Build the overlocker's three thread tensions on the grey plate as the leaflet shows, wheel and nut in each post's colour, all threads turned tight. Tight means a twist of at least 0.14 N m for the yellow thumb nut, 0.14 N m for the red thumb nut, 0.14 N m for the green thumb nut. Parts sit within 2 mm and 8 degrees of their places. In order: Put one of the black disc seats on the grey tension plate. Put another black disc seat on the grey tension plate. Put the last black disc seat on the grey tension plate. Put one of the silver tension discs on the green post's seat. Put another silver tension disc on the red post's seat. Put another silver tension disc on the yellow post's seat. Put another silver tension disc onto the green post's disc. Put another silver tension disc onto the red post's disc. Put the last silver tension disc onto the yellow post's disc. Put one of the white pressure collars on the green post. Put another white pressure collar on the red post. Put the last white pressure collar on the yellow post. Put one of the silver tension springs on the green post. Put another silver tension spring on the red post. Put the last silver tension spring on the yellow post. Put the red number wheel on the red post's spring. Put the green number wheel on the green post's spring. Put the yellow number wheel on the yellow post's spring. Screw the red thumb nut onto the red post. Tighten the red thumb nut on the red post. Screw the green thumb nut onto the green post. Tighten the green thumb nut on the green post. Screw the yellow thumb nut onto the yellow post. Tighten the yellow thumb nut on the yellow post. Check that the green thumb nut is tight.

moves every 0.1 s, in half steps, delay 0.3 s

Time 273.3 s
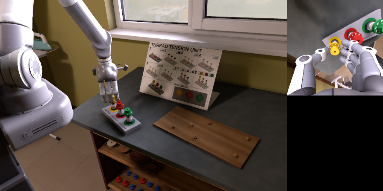C532 R449639480500600500520500402034t500471676i530527678m500527678r470527678e407485451

R500500500500384500500
R500498500500384500500
R500500500500384500500
R500500500500384500500
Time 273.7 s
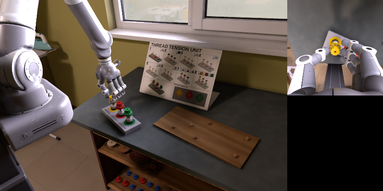C532 R449639480500600500589500455034t500471676i530527678m500527678r470527678e418482447

R500500500498384501500
R500500500498384501500
R502500499500384500500
R502500499501384502500
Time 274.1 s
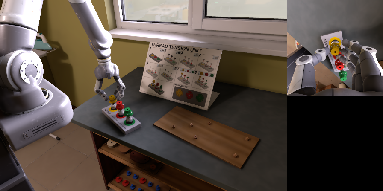C532 R449639480501600500591499541034t500471676i530527678m500527678r470527678e426481443

R500500500500384500500
R500500500500384500500
R499500498498384501500
R500500500498384501500
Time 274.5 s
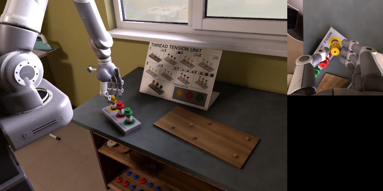C532 R449639480500600500525500597034t500471676i530527678m500527678r470527678e434481439

R500500500500384500500
R500500500500384500500
R500500500500384500500
R500500500500384500500
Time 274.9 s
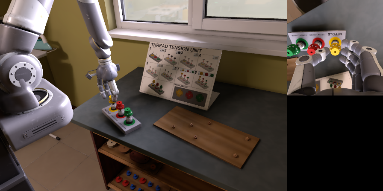C532 R449639480500600500440500580034t500471676i530527678m500527678r470527678e442482435

R500500500500386500500
R500500500500388500500t500502500i500499500m500499500r500499500
R500502500500390500500t500506500i500495500m500495500r500495500
R503502500500392500500
